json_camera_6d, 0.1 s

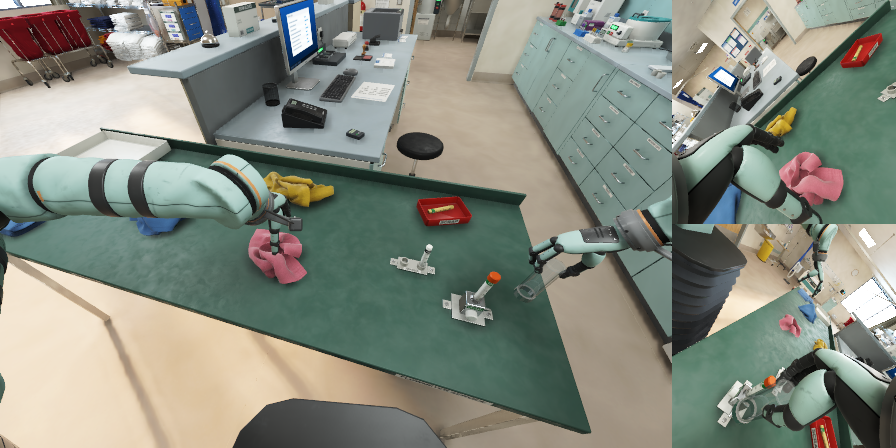R 404 86 469, 1 69 72, -93 -26 26, 26, tips 13 19 104, 17 58 105, 3 59 105. L -112 13 505, 0 69 72, -7 72 -69, 81, tips 13 10 103, 18 -89 104, 3 -89 105. Base. Camera 640, 0 -69 -72
{"right": {"position": [0.404, 0.086, 0.469], "rotation": [-0.368, 0.671, -0.643, -0.930, -0.260, 0.261], "gripper": 0.026, "thumb": [0.013, 0.019, 0.104], "index": [0.017, 0.058, 0.105], "middle": [0.003, 0.059, 0.105]}, "left": {"position": [-0.112, 0.013, 0.505], "rotation": [0.997, 0.054, -0.051, -0.074, 0.723, -0.687], "gripper": 0.081, "thumb": [0.013, 0.010, 0.103], "index": [0.018, -0.089, 0.104], "middle": [0.003, -0.089, 0.105]}, "base": [0.000, 0.000, 0.000]}

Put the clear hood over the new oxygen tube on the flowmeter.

{"right": {"position": [0.392, 0.075, 0.466], "rotation": [-0.217, 0.704, -0.677, -0.976, -0.151, 0.156], "gripper": 0.012, "thumb": [0.015, 0.037, 0.099], "index": [0.017, 0.045, 0.101], "middle": [0.004, 0.053, 0.103]}, "left": {"position": [-0.112, 0.013, 0.505], "rotation": [0.997, 0.053, -0.052, -0.074, 0.723, -0.687], "gripper": 0.081, "thumb": [0.013, 0.010, 0.103], "index": [0.018, -0.089, 0.104], "middle": [0.003, -0.089, 0.105]}, "base": [0.000, 0.000, 0.000]}
